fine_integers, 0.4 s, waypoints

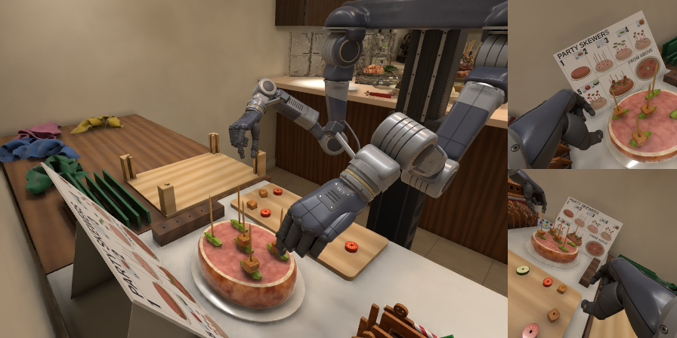R 413 -287 149, 23 30 -93, 96 10 26, 21, tips 15 22 125, 15 72 125, 7 43 74, -10 40 66, -22 39 59. L 648 90 164, 8 -30 -95, -99 12 -12, 18, tips 15 -23 125, 16 -70 126, 6 -44 74, -10 -40 66, -22 -39 59. Base. Camera 965 327 489, -62 -66 -43, -73 68 1
41276,-28722,14939,-20071,-23113,-5891,2071,1528,2171,12468,1546,7150,12542,652,4332,7438,-966,4048,6633,-2156,3866,5929,64807,9033,16359,19474,-22446,4196,1836,1519,-2344,12463,1556,-7008,12576,649,-4352,7375,-992,-4016,6620,-2175,-3906,5945,0,0,0

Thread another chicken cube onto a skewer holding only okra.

38862,-25037,7664,-23057,-18164,-3810,2061,1453,2154,12474,1548,7123,12543,648,4348,7387,-968,4059,6639,-2127,3876,5863,52440,18477,19558,15820,-26396,7015,1864,1537,-2397,12469,1551,-6991,12572,645,-4349,7356,-995,-4008,6622,-2153,-3902,5941,-20,-13,-2
